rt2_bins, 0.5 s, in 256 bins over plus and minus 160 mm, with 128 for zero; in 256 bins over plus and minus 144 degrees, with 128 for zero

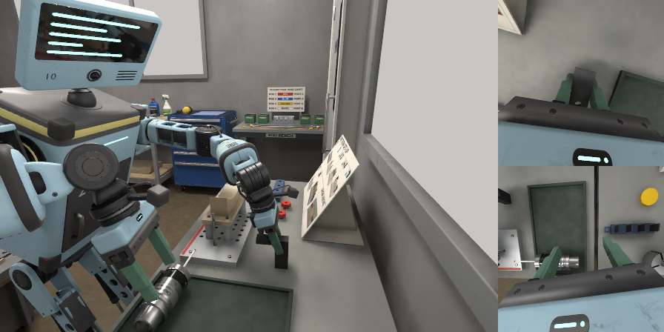R 479 -329 191, 38 6 -92, 18 -98 1, 78. L 650 -22 61, 34 1 -94, 5 -100 1, 30. Base. Camera 714 -667 508, -21 93 -32, 98 21 -2

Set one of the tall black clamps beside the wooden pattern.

0 128 128 128 128 128 128 74 124 121 151 128 128 124 254 128 128 128
